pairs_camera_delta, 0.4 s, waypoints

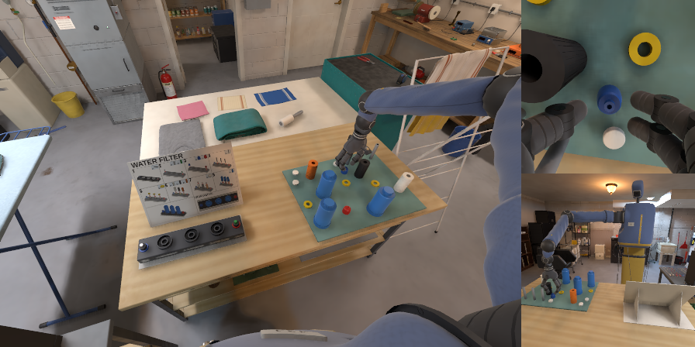R 447 -49 1127, 1 67 74, -92 30 -26, 44, tips 0 -34 177, 15 33 178, -15 32 178. Head -9 48. Camera 880, 0 -67 -74

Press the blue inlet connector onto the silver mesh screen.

position x=+0 y=+25 z=+27 rotation rx=+0.2 ry=+0.0 rz=+0.1 grip=+1 thumb thumb_x=+0 thumb_y=+0 thumb_z=+0 index index_x=+0 index_y=+0 index_z=+0 middle middle_x=+0 middle_y=+0 middle_z=+0 | head pan=+0.1 tilt=-0.1
